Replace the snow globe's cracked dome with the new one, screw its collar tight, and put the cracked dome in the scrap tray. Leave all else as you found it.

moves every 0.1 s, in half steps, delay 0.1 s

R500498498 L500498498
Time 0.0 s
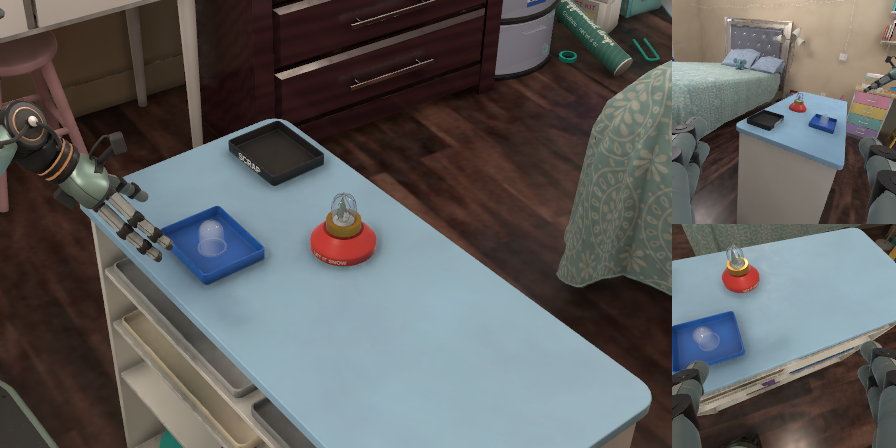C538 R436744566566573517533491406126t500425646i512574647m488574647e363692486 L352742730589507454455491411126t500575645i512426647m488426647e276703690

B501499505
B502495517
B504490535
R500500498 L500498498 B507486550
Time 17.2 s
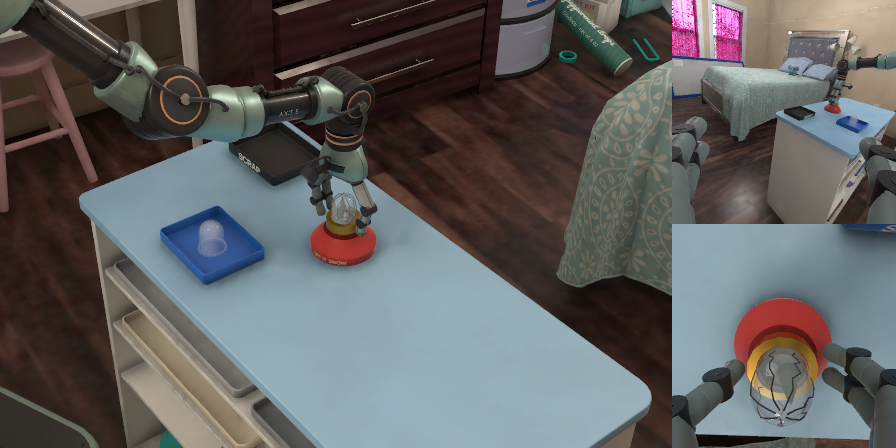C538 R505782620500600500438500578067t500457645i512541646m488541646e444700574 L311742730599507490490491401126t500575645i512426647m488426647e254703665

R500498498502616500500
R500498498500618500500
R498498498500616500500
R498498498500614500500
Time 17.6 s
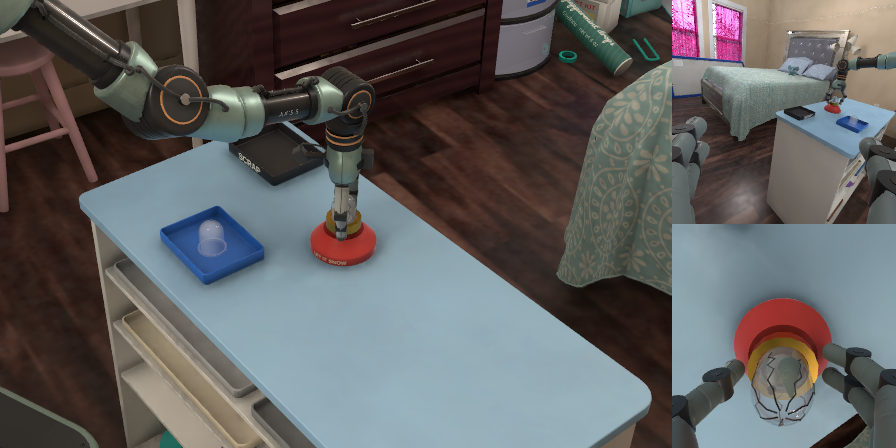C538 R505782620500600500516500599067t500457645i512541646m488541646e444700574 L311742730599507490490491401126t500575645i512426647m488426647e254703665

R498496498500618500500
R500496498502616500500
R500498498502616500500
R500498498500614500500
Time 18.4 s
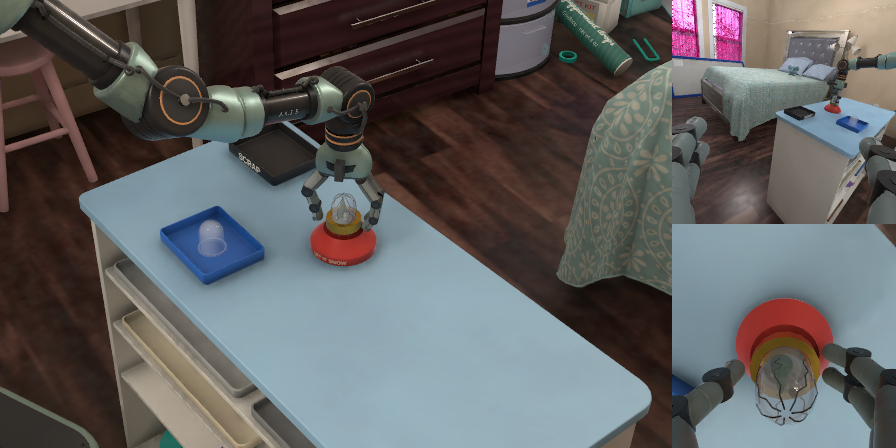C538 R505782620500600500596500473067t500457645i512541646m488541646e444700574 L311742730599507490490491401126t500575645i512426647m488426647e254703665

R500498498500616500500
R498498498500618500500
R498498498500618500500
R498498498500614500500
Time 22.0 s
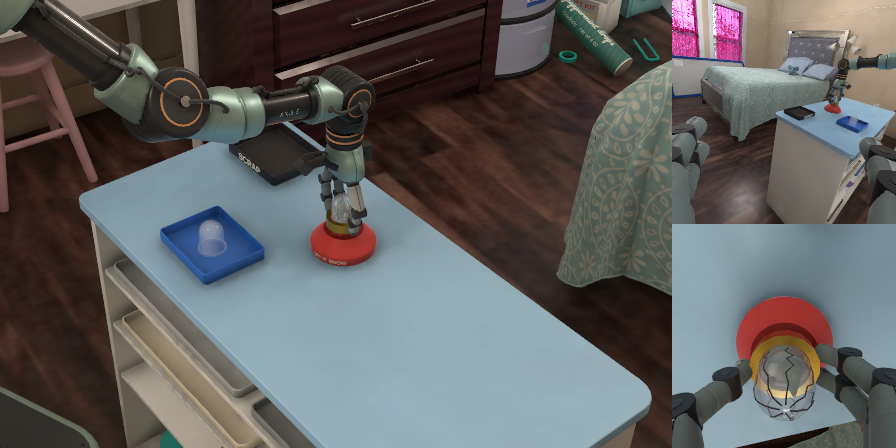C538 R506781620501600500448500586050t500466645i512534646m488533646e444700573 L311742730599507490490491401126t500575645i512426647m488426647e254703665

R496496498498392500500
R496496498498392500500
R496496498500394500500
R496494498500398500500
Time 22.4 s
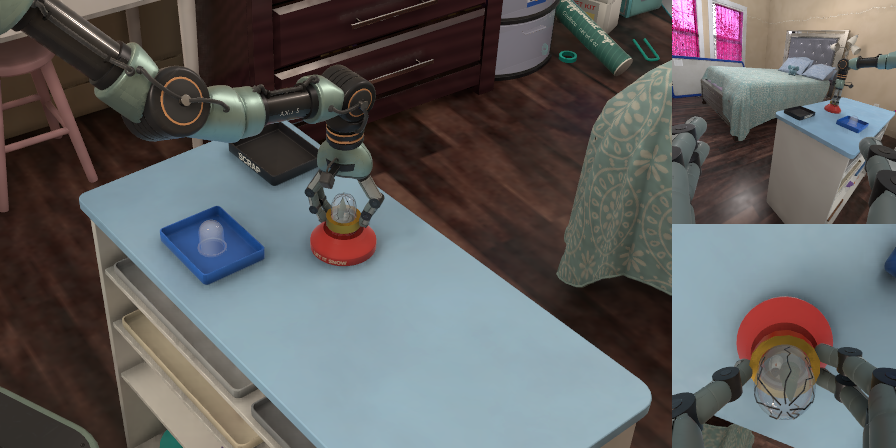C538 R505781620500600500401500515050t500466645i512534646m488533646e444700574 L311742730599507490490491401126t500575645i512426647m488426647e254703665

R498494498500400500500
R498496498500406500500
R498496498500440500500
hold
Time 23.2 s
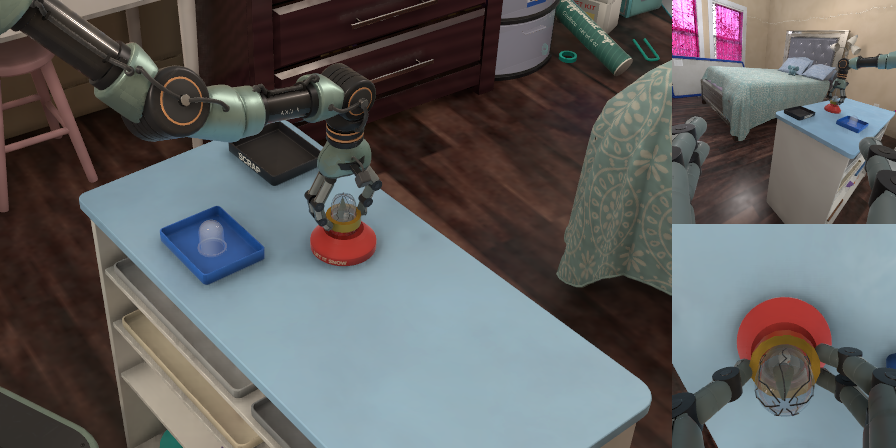C538 R505781620500600500412500453050t500466645i512534646m488533646e444700574 L311742730599507490490491401126t500575645i512426647m488426647e254703665

R498474498
R500456496
R498440496
R491436489500504500500
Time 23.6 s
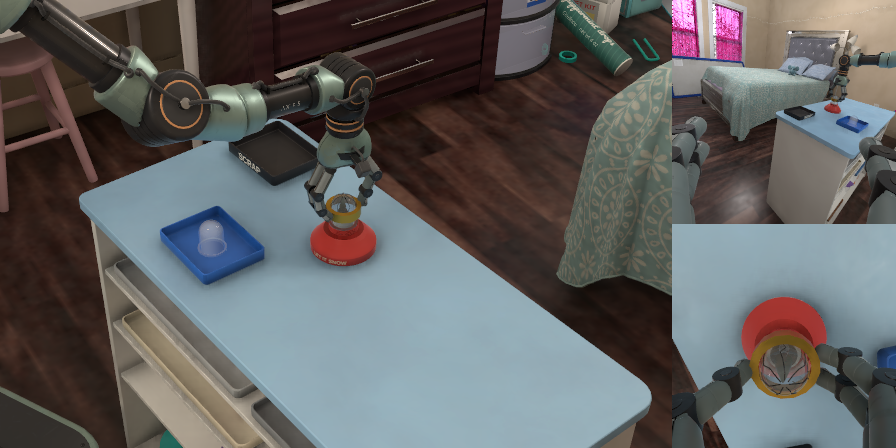C538 R505773620500600501411500454050t500466645i512534646m488533646e445700569 L311742730599507490490491401126t500575645i512426647m488426647e254703665

R486440477500510500500
R477460459500518500500
R468484446500524500500
R462508436500530502500
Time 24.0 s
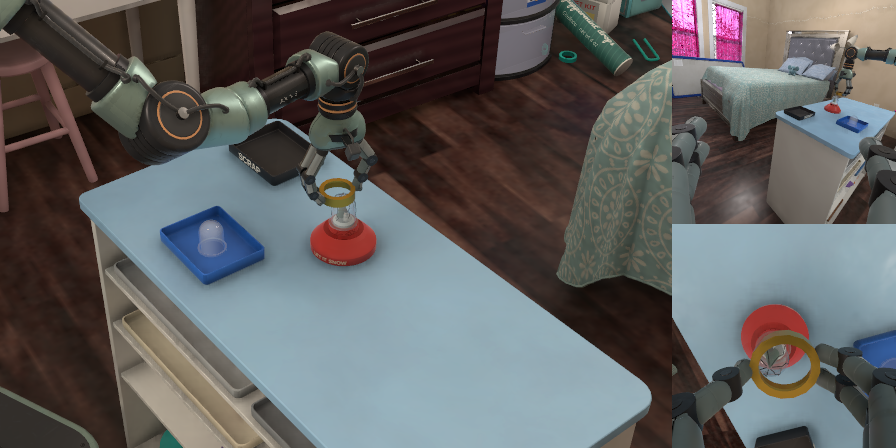C538 R502764614501600500408501462050t500466645i512534646m488533646e446699559 L311742730599507490490491401126t500575645i512426647m488426647e254703665

R462524436500536502500
R466536444500536502500
R471540452500536500500
R471544454500538502500
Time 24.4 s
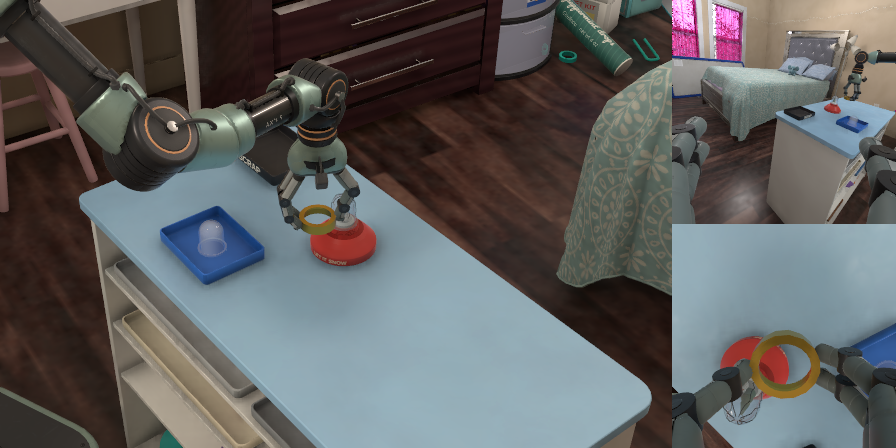C538 R494771601500600500401500490050t500466645i512534646m488533646e444696541 L311742730599507490490491401126t500575645i512426647m488426647e254703665

R475544458502538500500
R480548465502536500500
R486552475500536500500
R491556487500534500500
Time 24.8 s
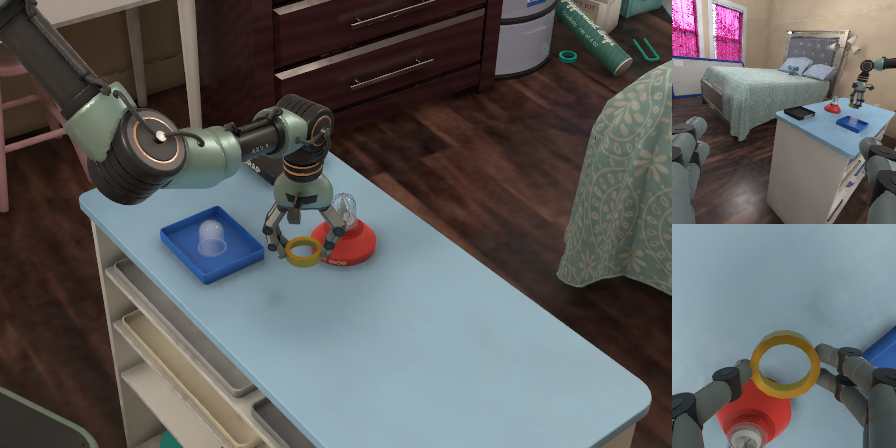C538 R490782594500600500401500517050t500466645i512534646m488533646e440697537 L311742730599507490490491401126t500575645i512426647m488426647e254703665

R496554494500532500500
R498546498500524500500
R498536498500516500500t500514497i500488498m500490498
R498522498500510500500t500505499i500496499m500496499
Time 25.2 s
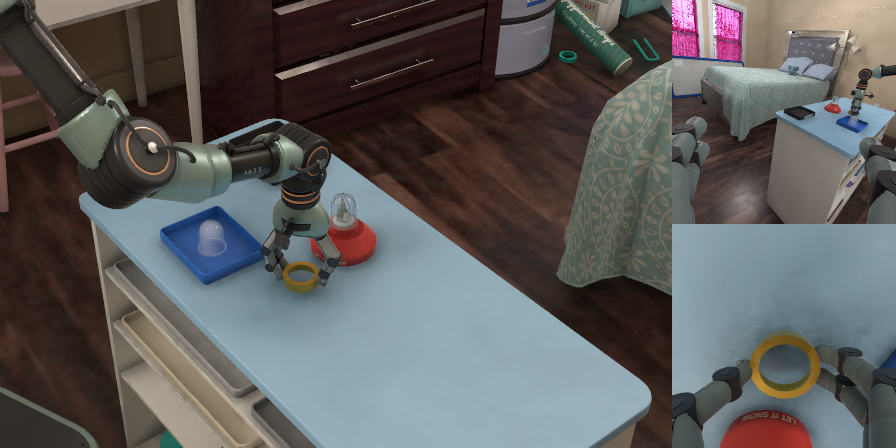C538 R489792593500600500406500534051t500466645i512534646m488533646e437702542 L311742730599507490490491401126t500575645i512426647m488426647e254703665

R498512498t500499500i500501500m500501500
Rt500498500i500502500m500502500
Rt500497500i500503500m500503500
Rt500496500i500504500m500504500
Rt500492500i500508500m500508500
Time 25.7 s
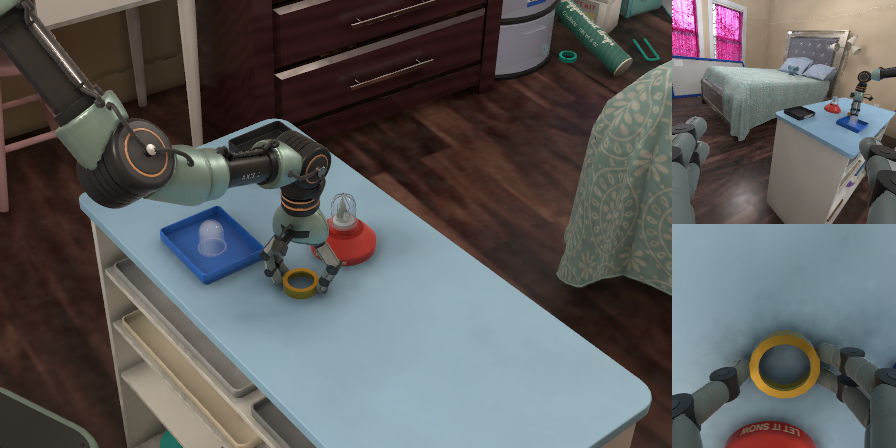C538 R489794593500600500407500536056t500463645i512536646m488535646e436703543 L311742730599507490490491401126t500575645i512426647m488426647e254703665

Ri500506500
hold
hold
R500494498
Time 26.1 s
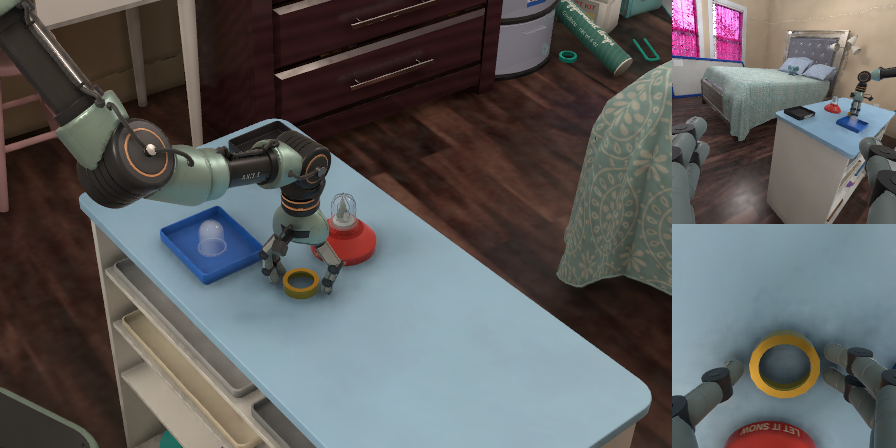C538 R489794593500600500407500536069t500456645i512543646m488542646e436703543 L311742730599507490490491401126t500575645i512426647m488426647e254703665

R500486498
R500472500502502498500
R502456504504506496500
R503446508506512494500
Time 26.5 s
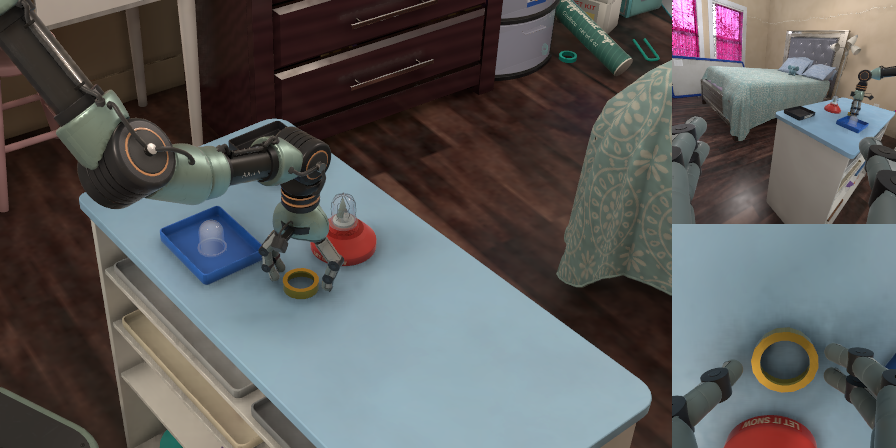C538 R489791593500600501407500537070t500455645i512543646m488543646e437702541 L311742730599507490490491401126t500575645i512426647m488426647e254703665

R503444512510520493500
R505446518513526489500
R507450522515532487500t500501500i500499500
R508456526515534487500
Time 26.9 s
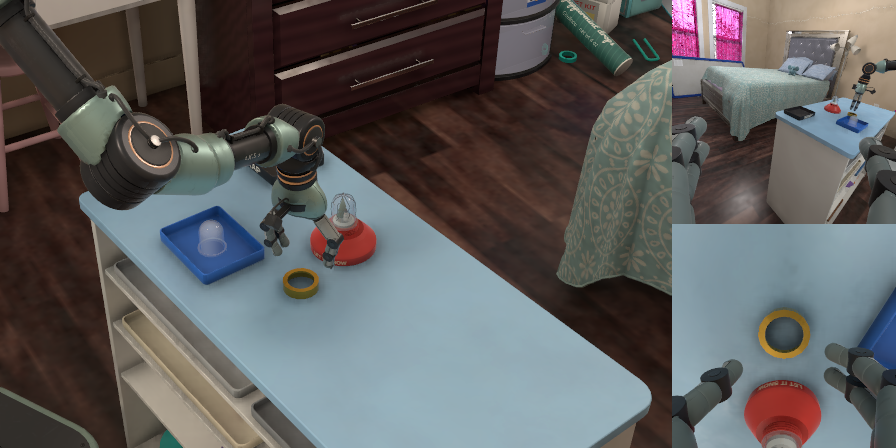C538 R490780596507600506413503549070t500455645i512543646m488543646e440695533 L311742730599507490490491401126t500575645i512426647m488426647e254703665

R508458528515534487500m500499500
R510462531517534487500t500504500i500497500m500496500
R513464537517534485500m500497500
R513466541515534485500t500506500i500495500m500495500
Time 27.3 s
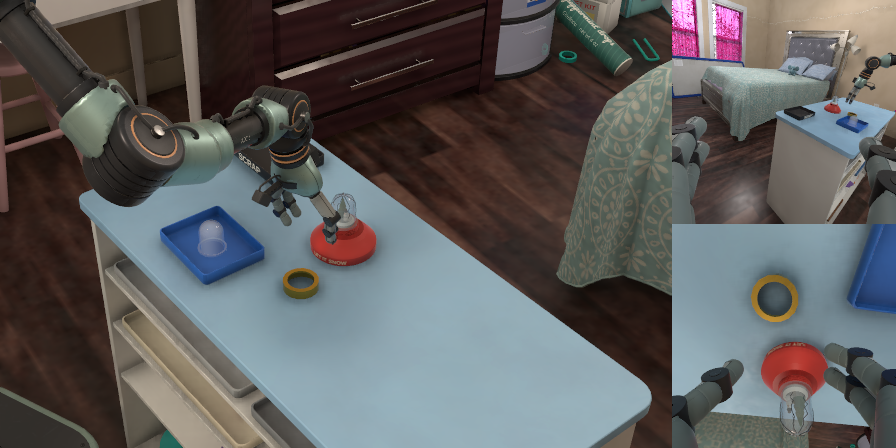C538 R493770603521597515430504571067t500458645i512541646m488541646e442691529 L311742730599507490490491401126t500575645i512426647m488426647e254703665

R513468545515534485500t500501500i500499500m500500501
R513470543515532487500i500499500m500499500
R513474537513528489500t500499500
R510480527511520491500
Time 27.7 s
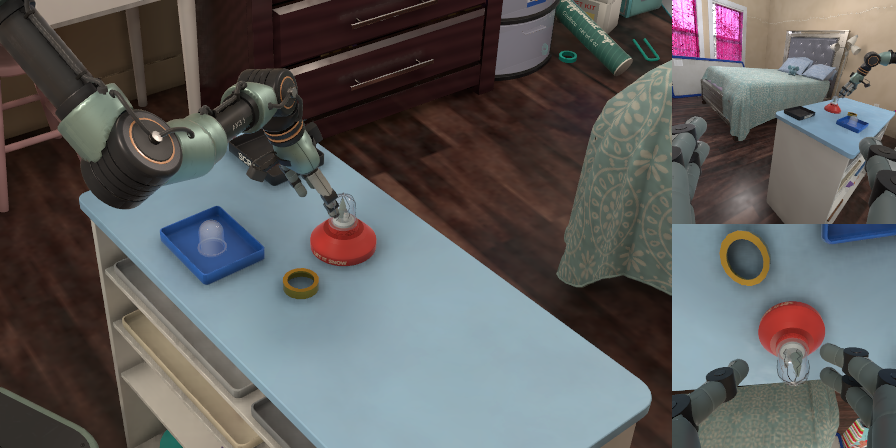C538 R496765612533593518447502585062t500460645i512539646m488539647e440694532 L311742730599507490490491401126t500575645i512426647m488426647e254703665

R505488518508514493500
R503492508
hold
hold
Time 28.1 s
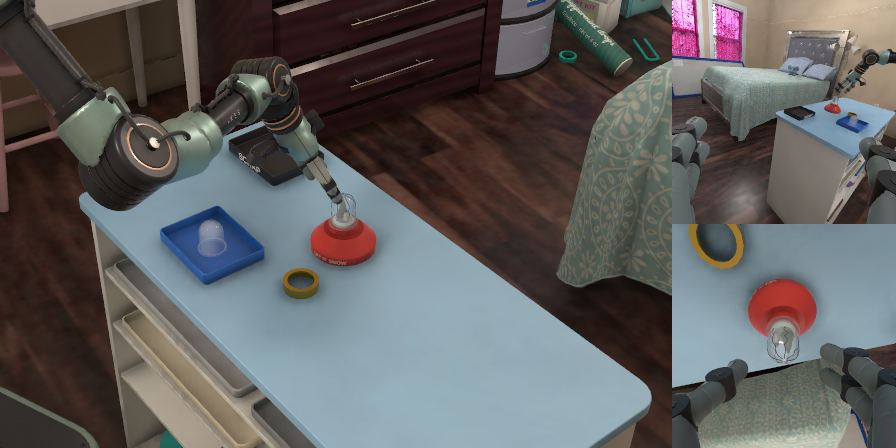C538 R497762616539590519457499590062t500460645i512539646m488539646e439697535 L311742730599507490490491401126t500575645i512426647m488426647e254703665

hold
hold
hold
R500500496
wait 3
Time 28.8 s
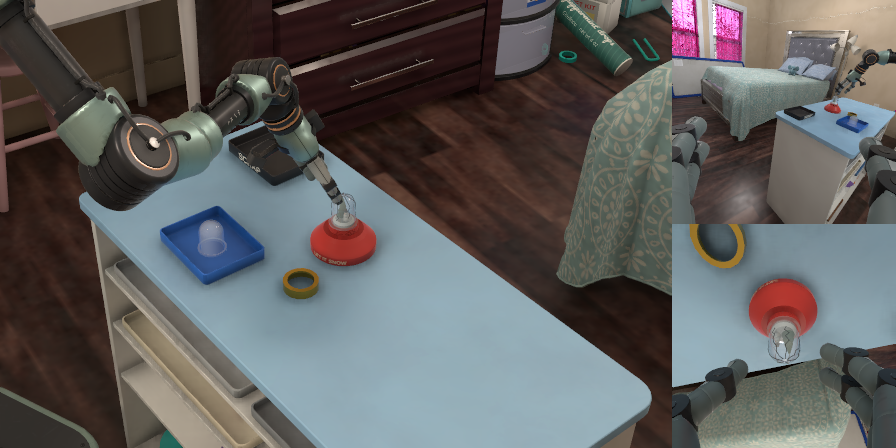C538 R498762616539590519457500590062t500460645i512539646m488539646e439697535 L311742730599507490490491401126t500575645i512426647m488426647e254703665

R502508500t500501500
R508518501t500503500i500497500m500497500
R514528505
R518536507500500498500t500503500i500497500
R521542509t500503500m500498500
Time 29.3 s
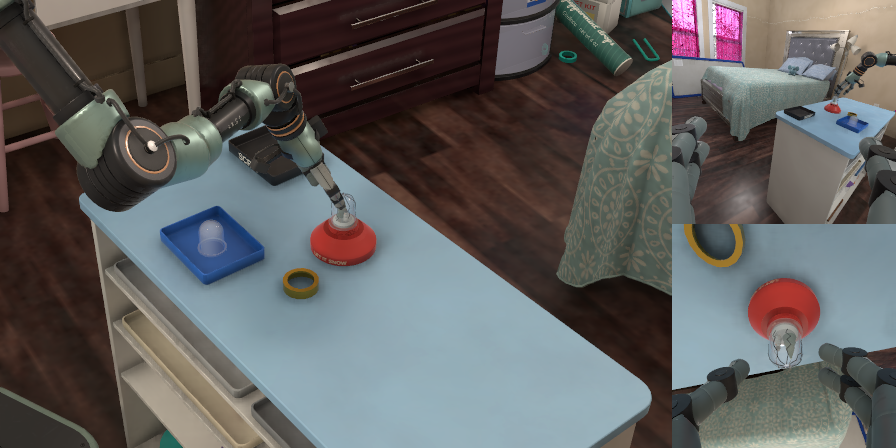C538 R500767617539590519457500590057t500462645i512537646m488536646e436702539 L311742730599507490490491401126t500575645i512426647m488426647e254703665

R521542509t500507500i500495500m500495500
R517538507i500493500m500493500
R512530505t500511500i500488500m500488500
R508518501t500502500i500498500m500499500
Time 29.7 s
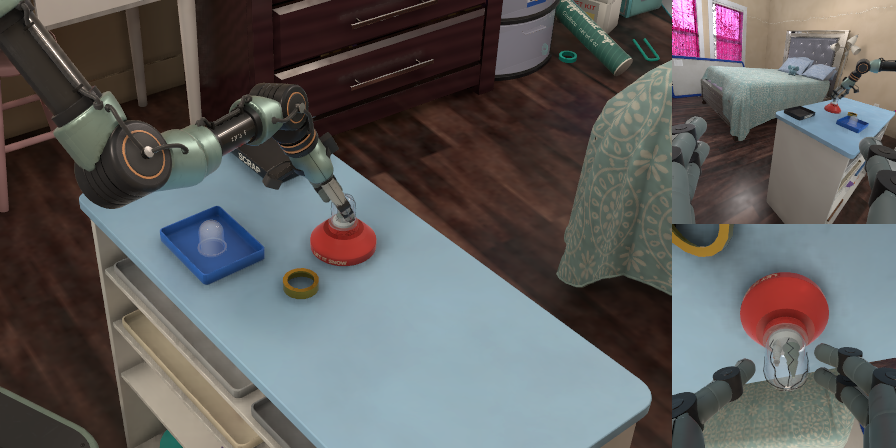C538 R504776619540590519457500590046t500468645i512532647m488531646e434706546 L311742730599507490490491401126t500575645i512426647m488426647e254703665

R504510502t500506499i500496499m500496499
Rt500499500i500495500m500500501
R500500498t500504500i500496500m500496500
Rt500508498i500494499m500494499
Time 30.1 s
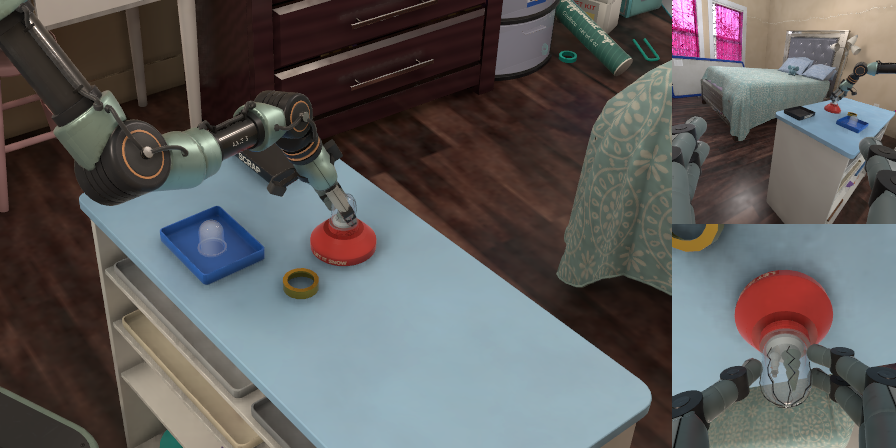C538 R505778619540590519457500590038t500473645i512527646m488528646e434706547 L311742730599507490490491401126t500575645i512426647m488426647e254703665

Rt500510497m500493498
R500498498t500508498i500494499
R500490498m500494499
R498478498
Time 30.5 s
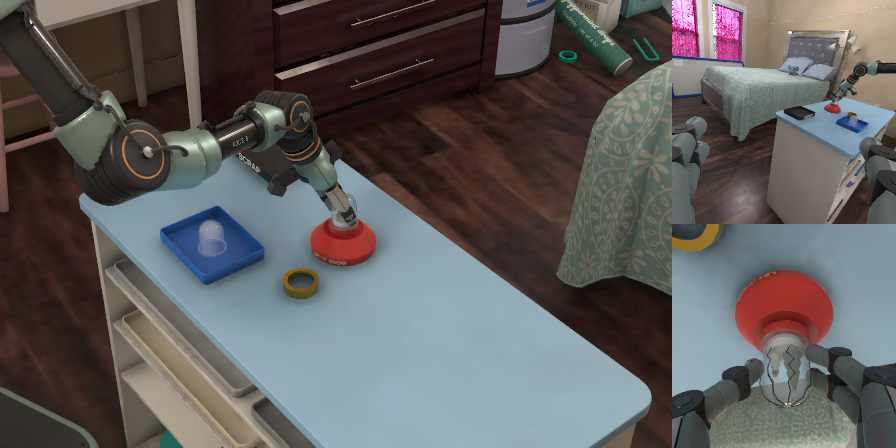C538 R505778619540590519457500590035t500474645i512526647m488526646e434706547 L311742730599507490490491401126t500575645i512426647m488426647e254703665

R498462498
R498450500
R496442506500498500500
R491444517500494500500
